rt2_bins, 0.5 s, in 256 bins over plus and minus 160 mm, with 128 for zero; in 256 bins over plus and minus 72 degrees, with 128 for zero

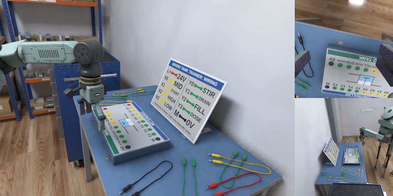R 583 -26 187, -1 0 -100, 14 99 0, 120. Base. Camera 284 -537 560, 68 60 -43, 68 -73 6

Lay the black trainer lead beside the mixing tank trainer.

0 203 57 95 128 128 108 85 128 128 128
